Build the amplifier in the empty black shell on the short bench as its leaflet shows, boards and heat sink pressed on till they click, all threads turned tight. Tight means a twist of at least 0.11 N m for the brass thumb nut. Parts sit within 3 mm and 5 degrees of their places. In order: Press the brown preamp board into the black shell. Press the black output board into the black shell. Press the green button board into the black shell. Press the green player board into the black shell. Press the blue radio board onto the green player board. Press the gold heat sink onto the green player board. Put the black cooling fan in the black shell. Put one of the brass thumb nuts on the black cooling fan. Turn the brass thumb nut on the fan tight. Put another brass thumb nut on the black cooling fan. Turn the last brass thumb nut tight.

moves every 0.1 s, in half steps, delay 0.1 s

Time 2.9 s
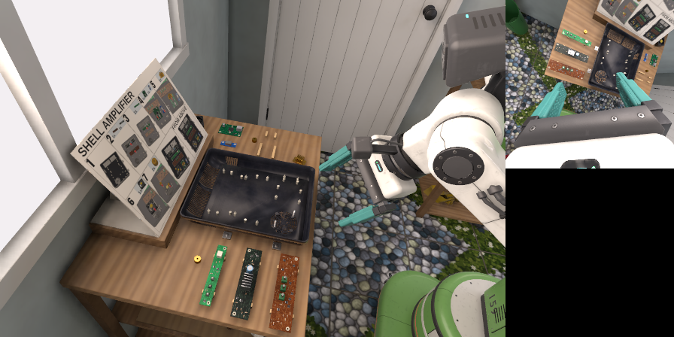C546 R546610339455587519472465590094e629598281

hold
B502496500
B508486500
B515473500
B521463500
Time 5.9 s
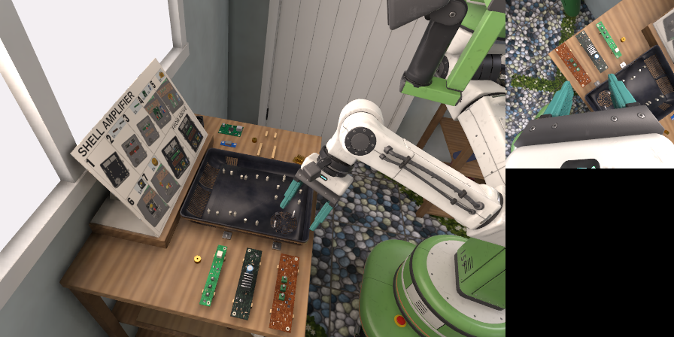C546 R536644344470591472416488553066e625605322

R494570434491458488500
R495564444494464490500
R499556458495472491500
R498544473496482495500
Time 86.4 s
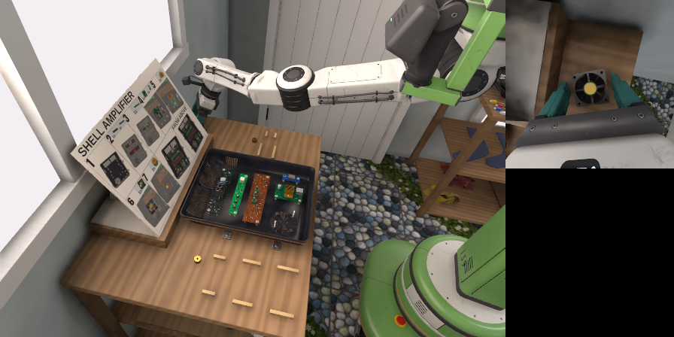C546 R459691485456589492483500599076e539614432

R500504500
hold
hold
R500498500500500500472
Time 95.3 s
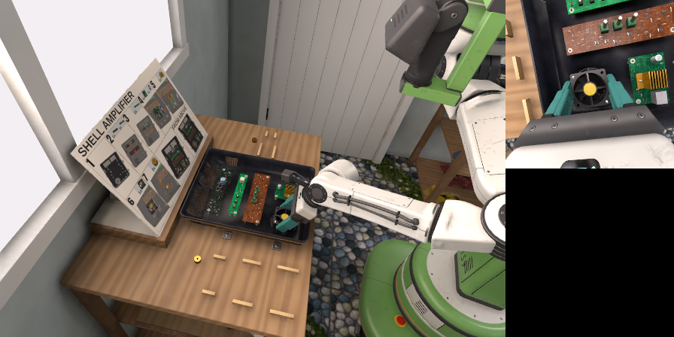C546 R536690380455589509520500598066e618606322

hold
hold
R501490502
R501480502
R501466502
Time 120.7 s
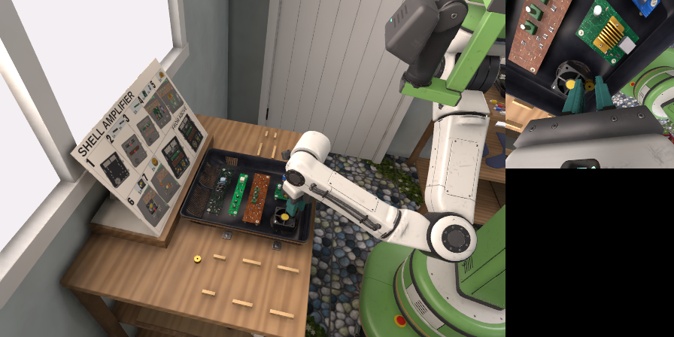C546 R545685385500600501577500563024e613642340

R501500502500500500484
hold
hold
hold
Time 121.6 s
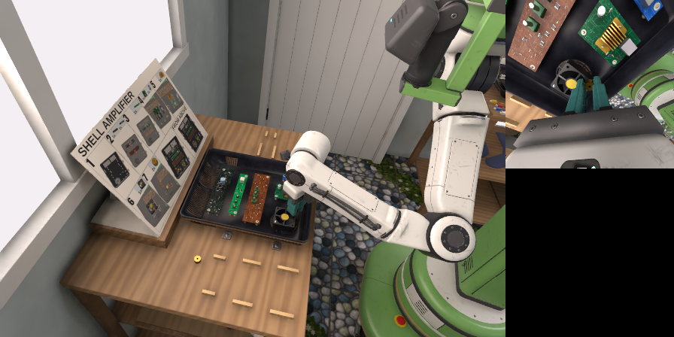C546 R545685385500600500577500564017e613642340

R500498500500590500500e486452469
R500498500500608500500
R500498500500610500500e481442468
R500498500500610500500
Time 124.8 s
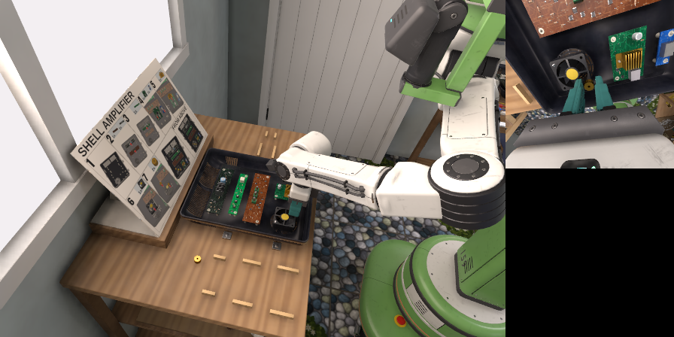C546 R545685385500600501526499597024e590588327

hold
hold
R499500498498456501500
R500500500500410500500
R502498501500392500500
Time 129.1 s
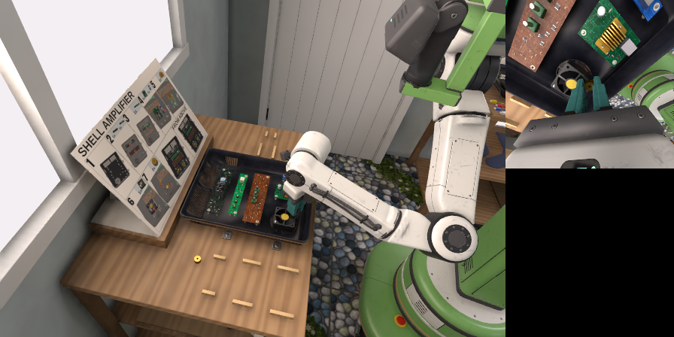C546 R545685385500600501584500553017e612638338

R500498500498608501500
R500498500500610500500e480442470
R500498500500610500500
R500498500498610501500
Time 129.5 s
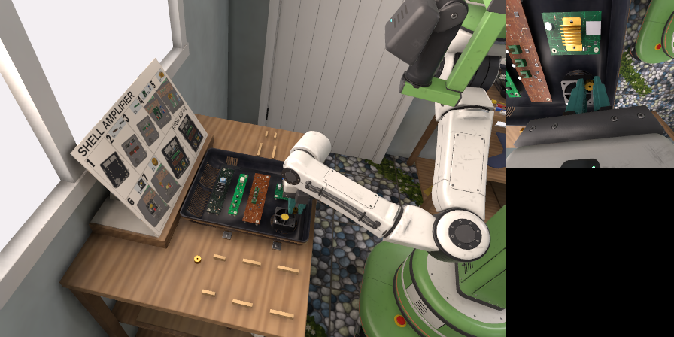C546 R545685385500600501597500477017e608627331

R500498500499610502500e478444479
R500498500501610502500
R500498500500610500500
R498498501500610500500
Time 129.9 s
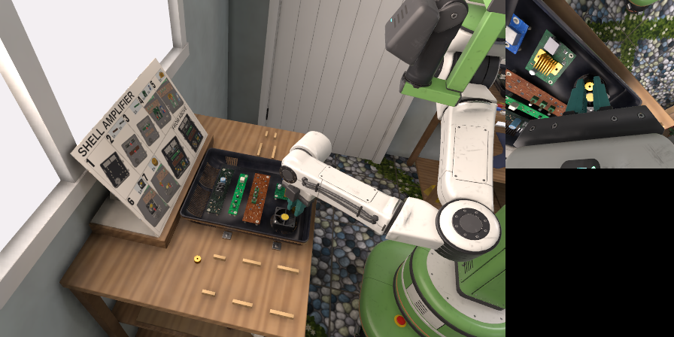C546 R545685385500600501550500414017e604616328

R498498501501610502500e479454491
R498498501501610502500
R498498501501610502500
R498498501501610502500e480456495
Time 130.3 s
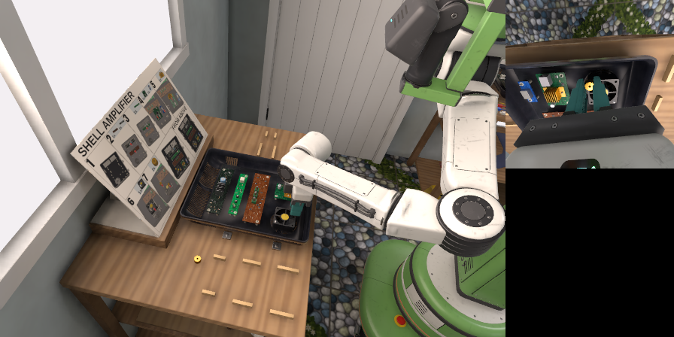C546 R545685385500600501472501404017e600607326

R499498502501610502500
R499498502501610502500
R499498502501610502500
R499498502501610502500e480462501
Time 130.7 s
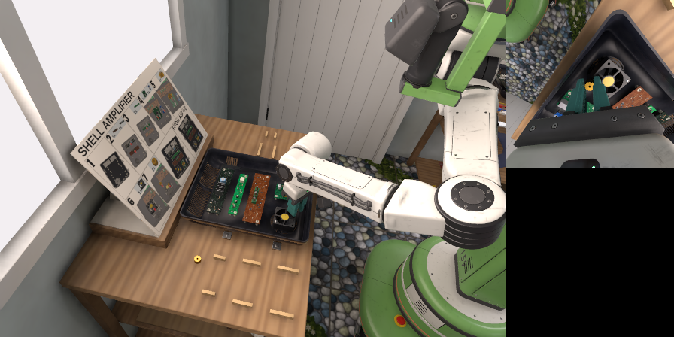C546 R545685385500600501411501454017e596599326

R499498502501610502500
R499498502501610502500
R501498502501610502500
R501498502501610502500
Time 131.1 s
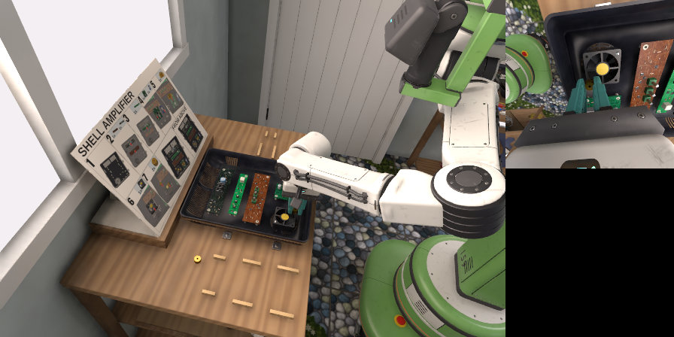C546 R545685385500600500405500532017e592591326

R501498502501610502500e500496500
R501498502501610502500
R501498502501610502500e504502499
R501498502500610500500e505504497
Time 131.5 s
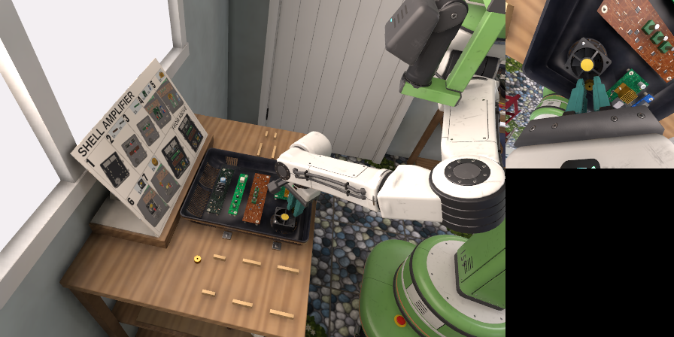C546 R545685385500600500458500591017e591590326

R501498502500610500500
R501498502500602500510e499494498
R501498502500564500507
R501498502500524500500
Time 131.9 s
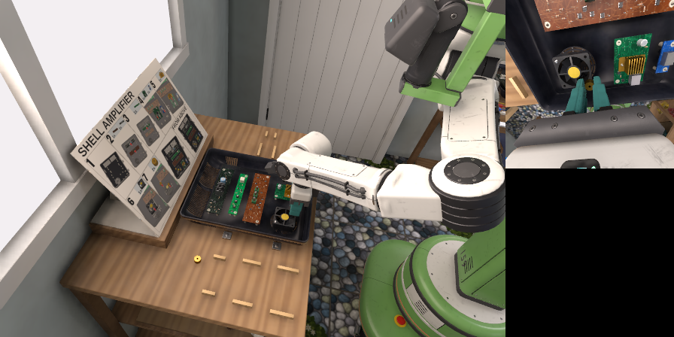C546 R545685385500600500523500597017e591590326

hold
hold
hold
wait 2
R502500499500454500500
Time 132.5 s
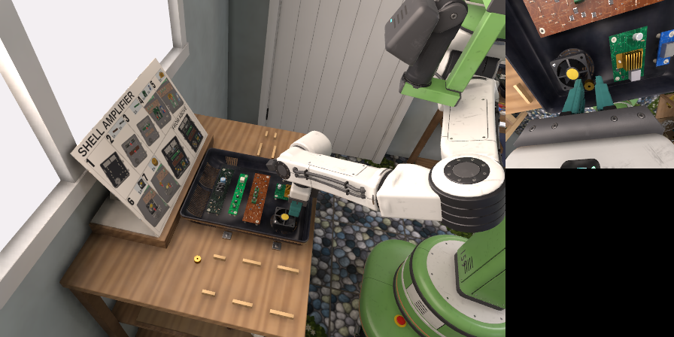C546 R545685385500600500525500597024e591590326

R502500499502408499500
R500498500502388499500
R500498500500386500500
R500500500499386498500
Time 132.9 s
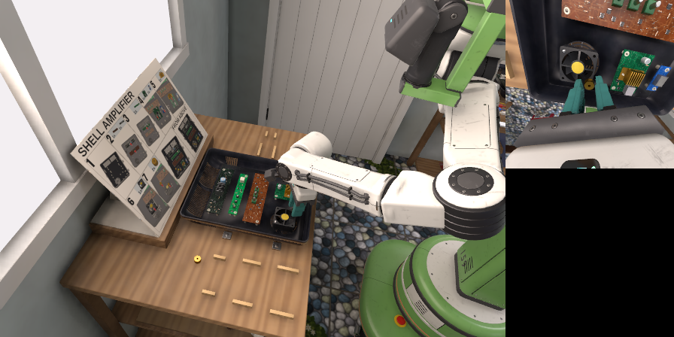C546 R545685385500600501463499593024e595596326

R500500500499386498500
R500500500499386498500
R500500500500386500500e519534501
R500500500498386501500
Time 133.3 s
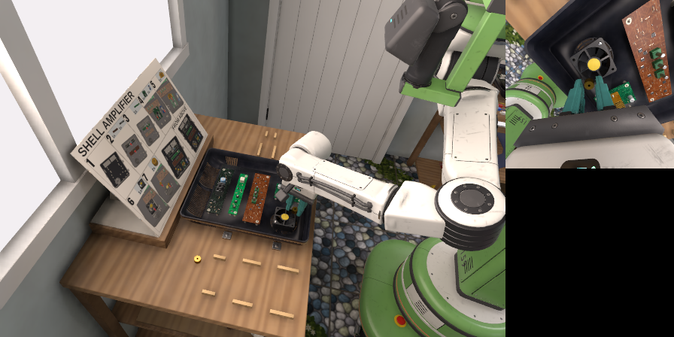C546 R545685385500600501406500534024e599605326

R500500500499386498500
R500500500500386500500
R502500499500386500500
R501498502500386500500
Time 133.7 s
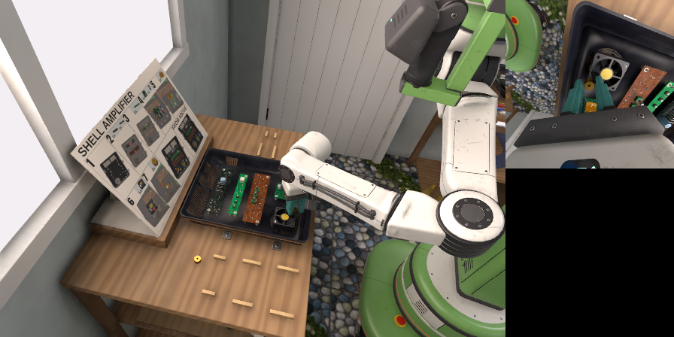C546 R545685385500600501412500453024e604614327

R500500500499386498500e516544512
R500500500499386498500
R500500500500386500500
R500500500500386500500
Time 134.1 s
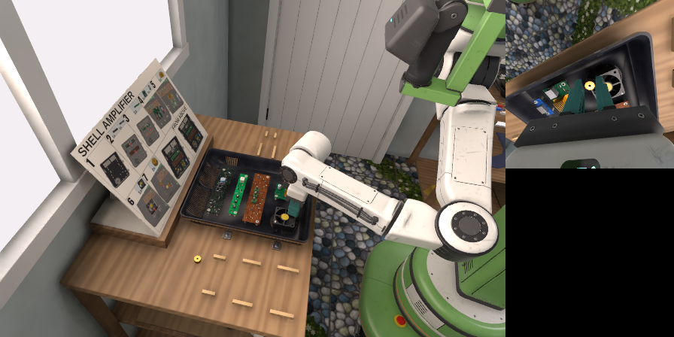C546 R545685385500600501476501403024e608625331

R500500500499386498500
R500500500499386498500e515550527
R501500502500388500500
R501498502500390500500
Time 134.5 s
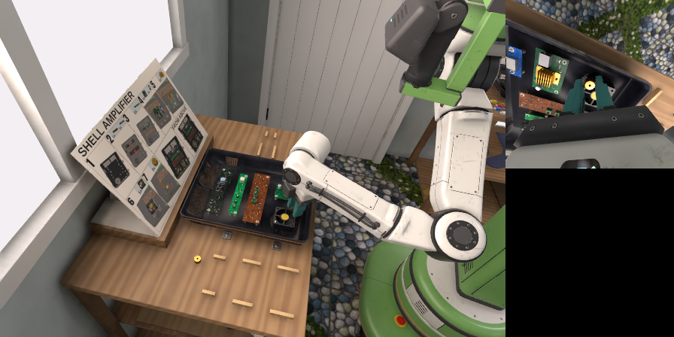C546 R545685385500600501556500417024e611636337

R502500499500390500500e511540526
R500500500500390500500e502512508
R500500500500392500500e500500500
R500498500499392498500e498498501
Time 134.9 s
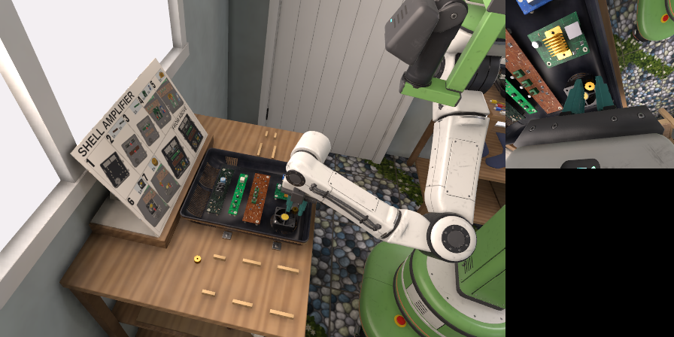C546 R545685385500600501599500483024e613641340

R500500500499394498500e503516512
R500500500500424500500
R501500502500466500500
R500498500500492500500
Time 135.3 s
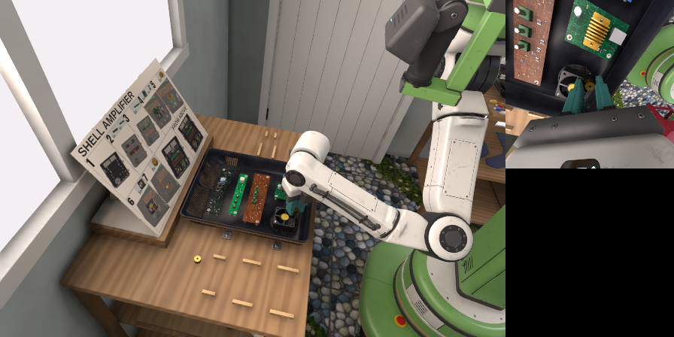C546 R545685385500600501589500545024e614644342

R500500500500500500484
hold
hold
R500498500
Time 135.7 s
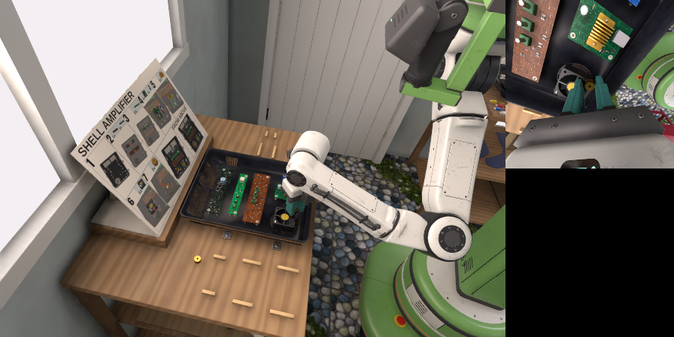C546 R545685385500600501589500546018e614645343

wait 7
R500496500
hold
hold
R500496500500544500500
R500496500501586502500e488452464
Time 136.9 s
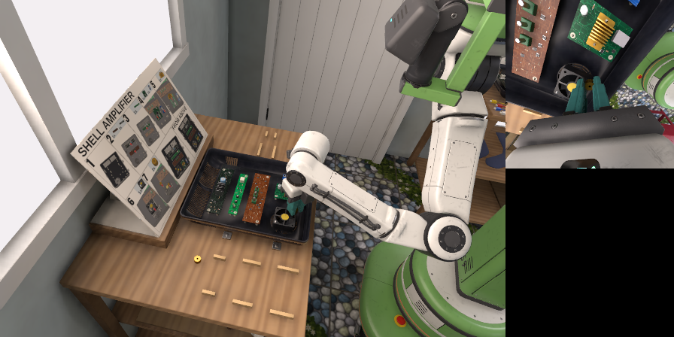C546 R545685385500600501590500543017e613643341

R500496500501604502500
R500496500500606500500
R500496500498606501500e481444468
R500496500499606502500
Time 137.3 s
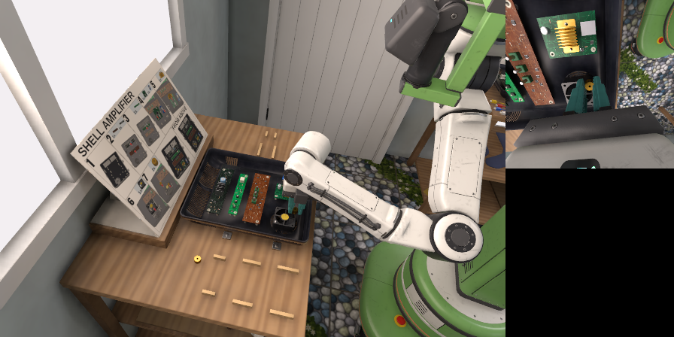C546 R545685385500600501595500469017e610632334

R500496500501606502500
R500496500500606500500
R500496500500606500500e478444479
R498496501501606502500
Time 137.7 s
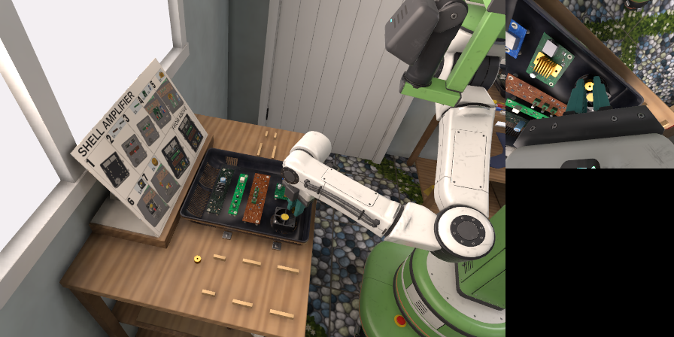C546 R545685385500600501546500411017e606621329

R498496501501606502500
R498496501501606502500
R498496501501606502500
R499496502501598502500e481454491
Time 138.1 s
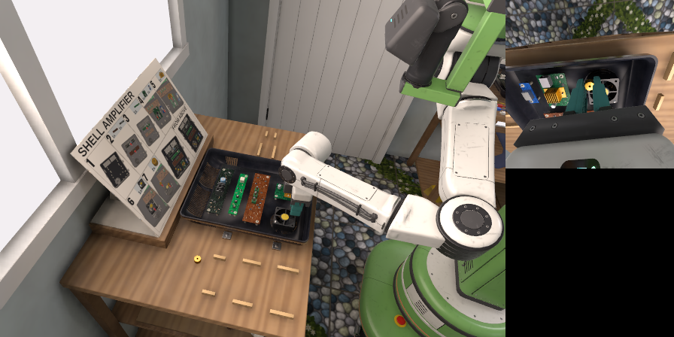C546 R545685385500600501470501405017e602612327

R499496502501562502500
R499496502501524502500
hold
hold
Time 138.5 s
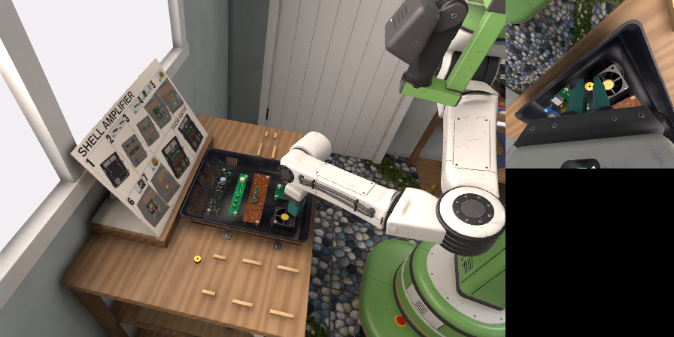C546 R545685385500600501437501422017e600607326

R499496502500514500500
R499496502501530502500
R499496502501536502500
R499496502501538502500
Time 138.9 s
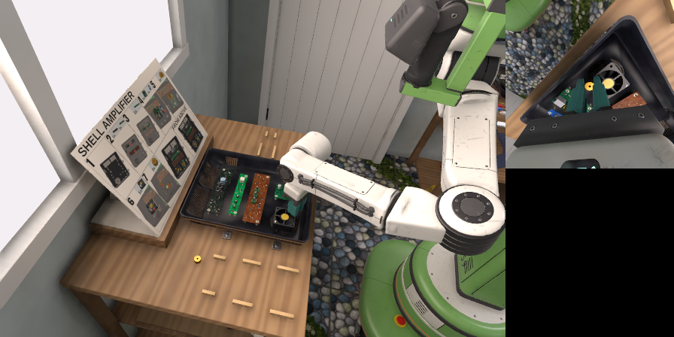C546 R545685385500600501427501432017e599606326

R499496502501538502500
R499496502501538502500
R499496502500538500500
R499496502500538500500
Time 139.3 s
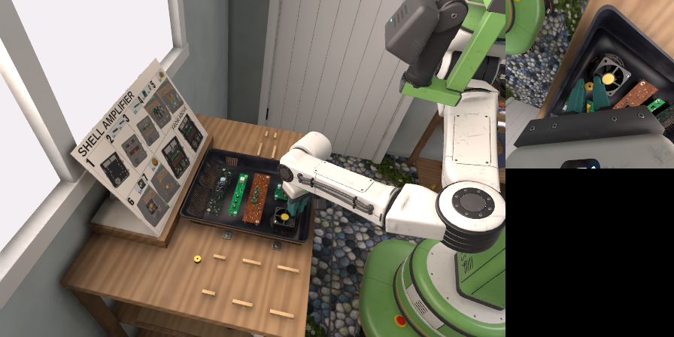C546 R545685385500600500411500455017e598603326

R499496502501536502500
R501496502501538502500
R501496502501538502500
R501496502500536500500
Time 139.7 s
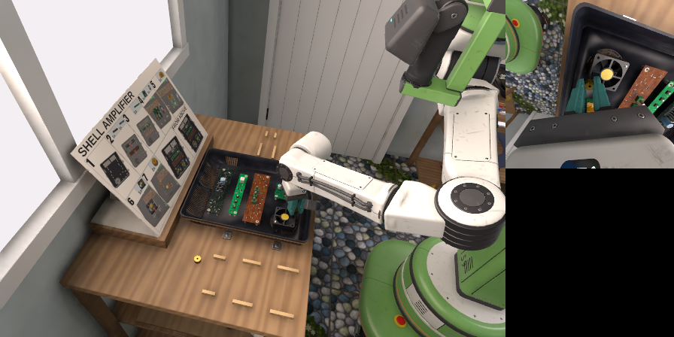C546 R545685385500600500402500481017e597601326

R501496502500528500500
R500500500500498500500
hold
hold
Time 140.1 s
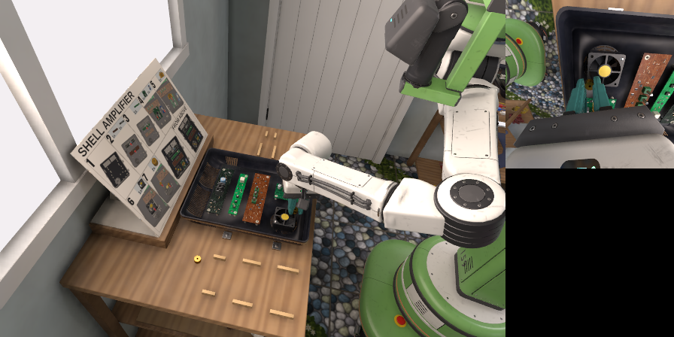C546 R545685385500600500400500491017e596600326

hold
hold
R500500500500498500510
R500500500500498500507
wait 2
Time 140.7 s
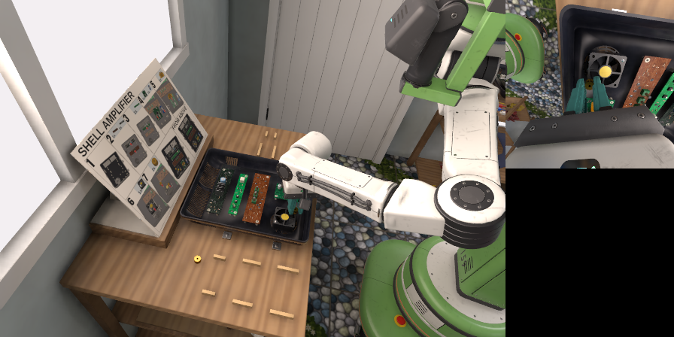C546 R545685385500600500401500490024e597600326

hold
hold
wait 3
R500490500
R500482500
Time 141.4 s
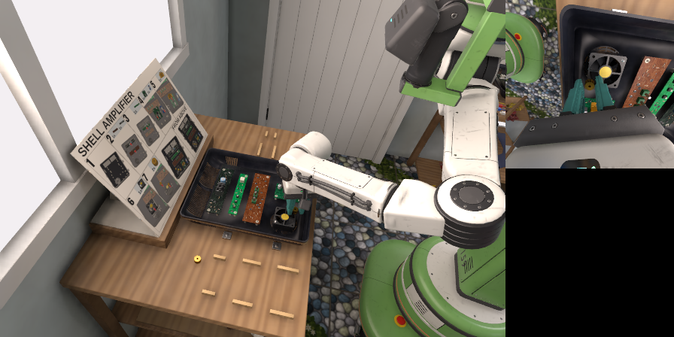C546 R545685385500600500401500489024e597600326

R497472497498504501500
R492464494498508501500
R477460485494516500500
R463462477492524500517
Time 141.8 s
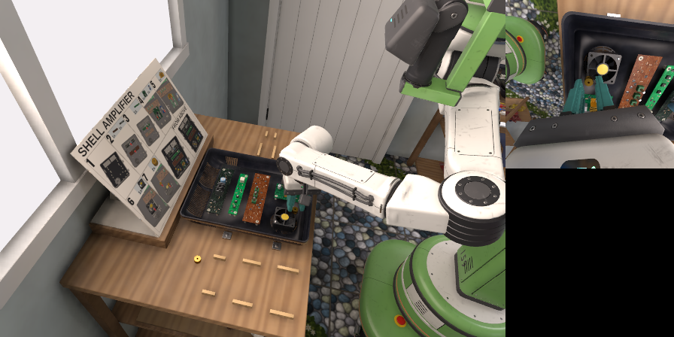C546 R543678384500600499400500494024e595595325

R446472467488534501500
R434484460486542502500e468484511
R422492454485548504500e472504512
R417496452485550504500e478516510
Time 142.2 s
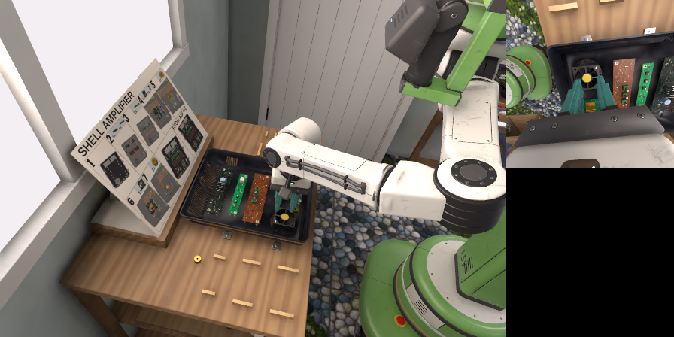C546 R531673376497599490402499520037e589591327

R414498450483550507500e476518512
R414500450484550508500e482524511
R415498452484550510500e489522507
R414498450487550512500
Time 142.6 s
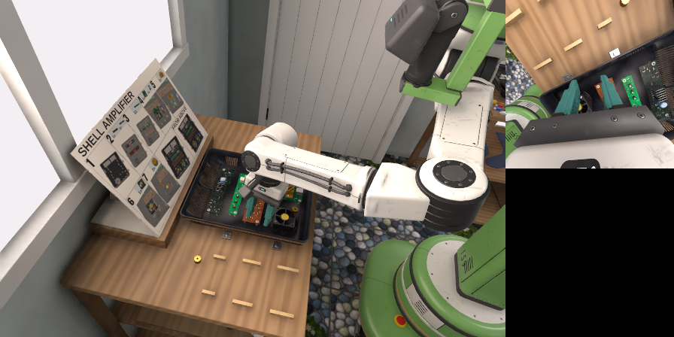C546 R513673366488598482416500555041e585596330

R413498453487548514500
R414498455487548514500
R417498458489548513500
R421500459491546515500
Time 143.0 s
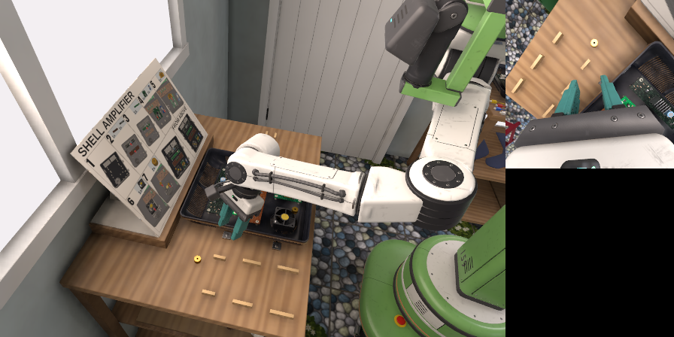C546 R495673356473594480441500581041e581596331

R433506466493540514500
R447510473495530512500
R464514481496520507500
R477516490497514505500
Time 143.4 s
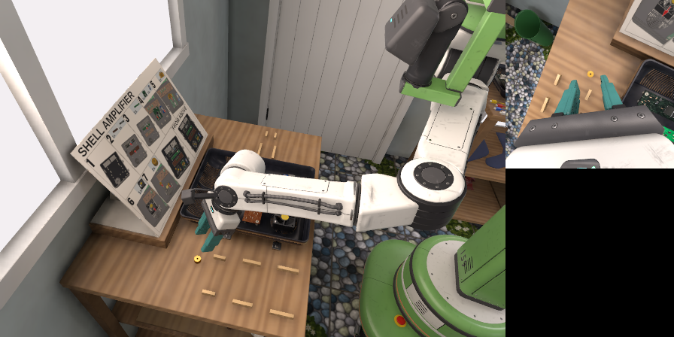C546 R482674349461591485464500593041e580599333

R489514497
R498510499501502502500
R500506500
hold
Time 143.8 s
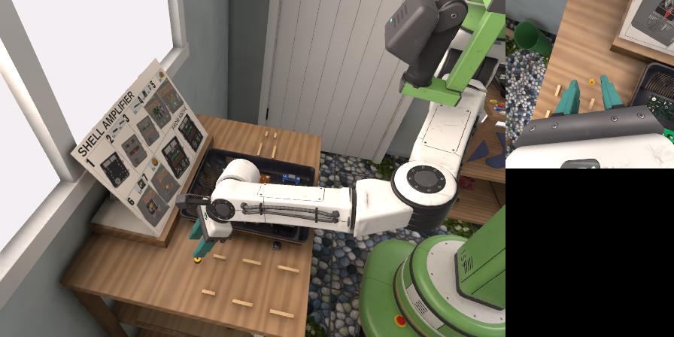C546 R479677348459590486468500595041e580601333

hold
hold
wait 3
R500504500501500496494
R500510500505500488500
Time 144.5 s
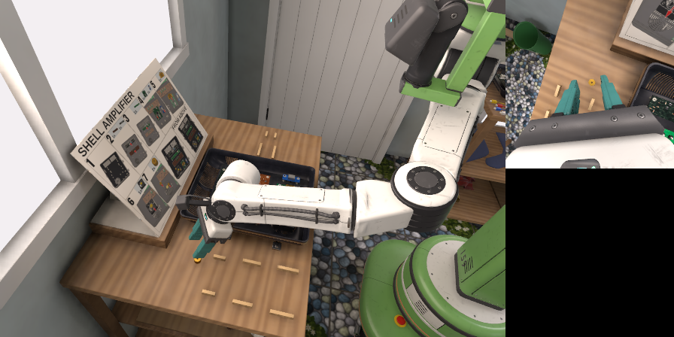C546 R479678348460590486468500595041e579601334

R501520502508500477500
R502528499510500468500
R500534500513500462500
R502536501514500459500
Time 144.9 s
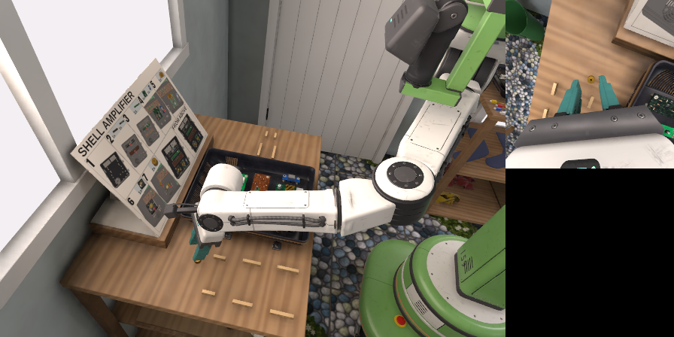C546 R479683348480598493468500595035e570605340

R503536503512500466500
R501534502508500475500
R502532499505500486500
R502528499500500494500
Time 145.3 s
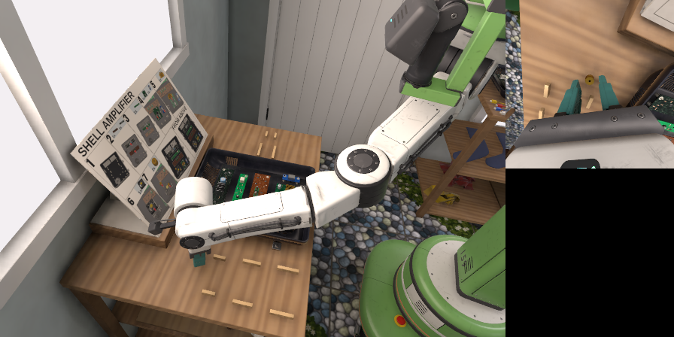C546 R480691348499600500468499595035e559609352

R502520499
R498512501498500501474
hold
hold
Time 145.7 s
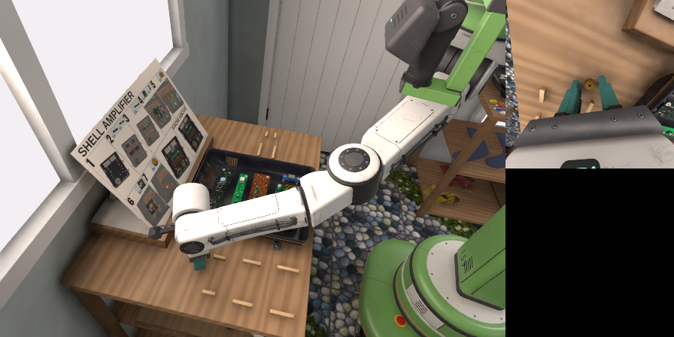C546 R480694348500600500468500595035e558611353

hold
hold
hold
hold
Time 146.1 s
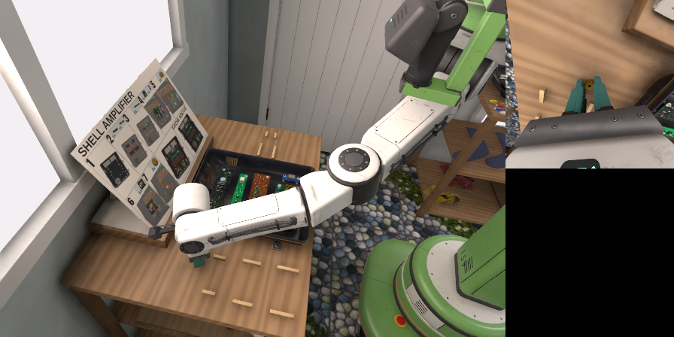C546 R480694348500600500468500595017e558611353

hold
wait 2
R500490500
R500480500
R500466500500496500500
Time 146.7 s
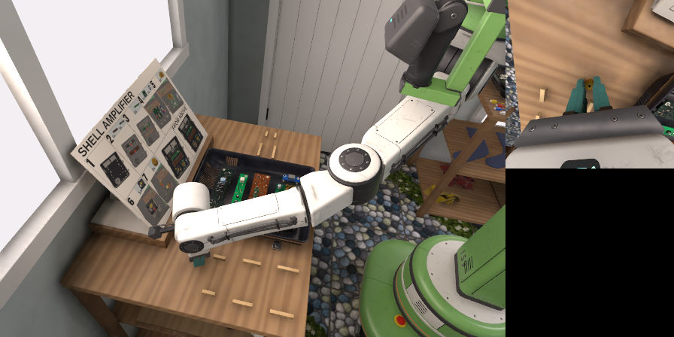C546 R480692348500600499468500595017e559610352

R500452500502488499500e506468484
R502440499502474499500
R502434499500458500500
R502440501500440500500
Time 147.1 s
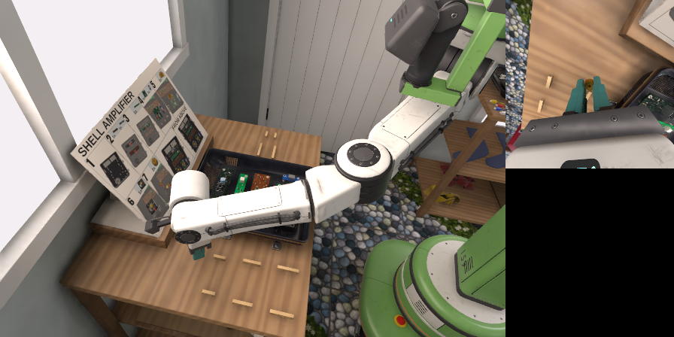C546 R480680348500600500451500587017e560603348

R507446502500426500500
R512458507500416500500e516476481
R521470511502410499500e519482478
R531482517502408499500e528500474
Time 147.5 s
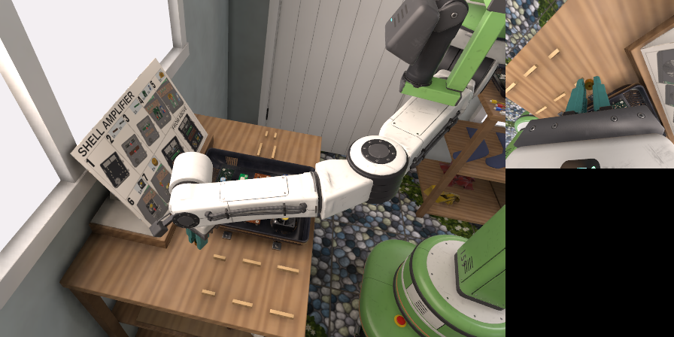C546 R482671350500600500411500545017e564598344

R539490521500408500500e534512472
R543496524499408498500e533510475
R545498523501408498500e537502474
R548500525502408499500
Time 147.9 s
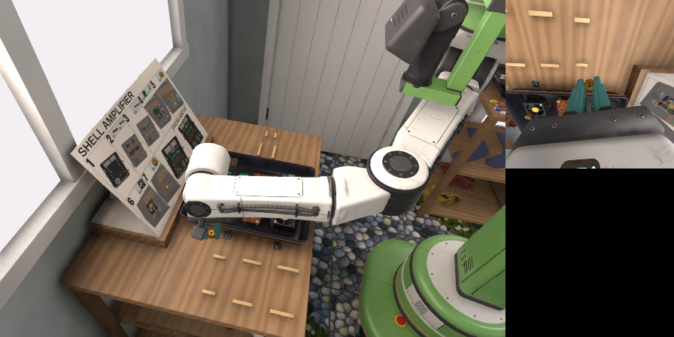C546 R491670354500600500402500479017e571600338

R548498525500408500500
R546498525499408498500
R546500525501408498500e531506484
R548500525502406499500e531506484
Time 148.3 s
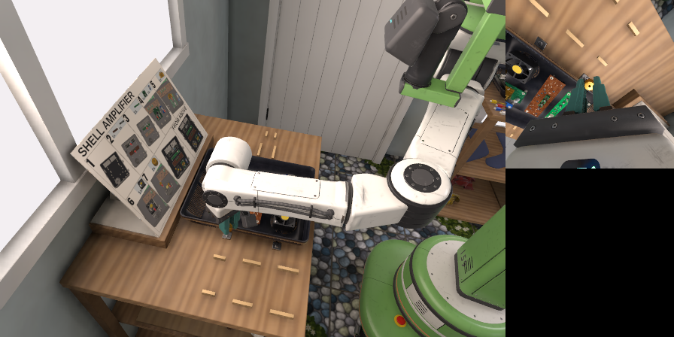C546 R501670360500600500437500423017e579601334

R548500525500406500500e535506483
R548500527499408498500
R546498527501408498500
R546500525502408499500
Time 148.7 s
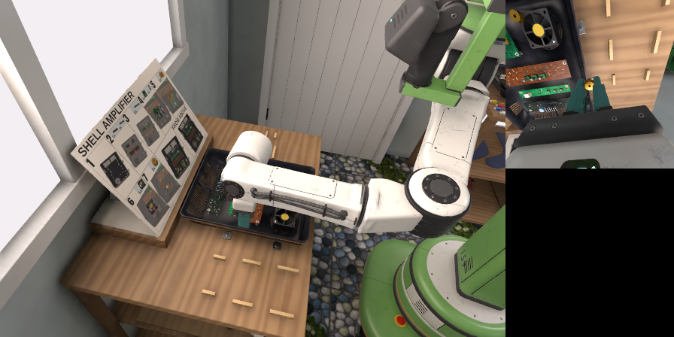C546 R511670365500600500500500400017e586604331

R546500525500408500500e532516489
R548498525500408500500e530510490
R548498525501408498500
R546500525502408499500e528518495
